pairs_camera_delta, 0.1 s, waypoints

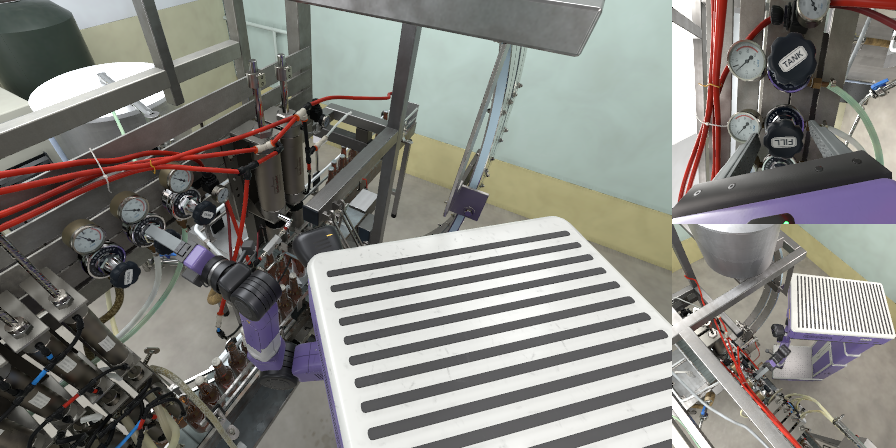R -375 37 752, -85 -39 36, 16 46 87, 82. Camera 2156, 3 -70 -71

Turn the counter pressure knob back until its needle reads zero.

position x=-5 y=-2 z=+2 rotation rx=+0.2 ry=-0.3 rz=+0.1
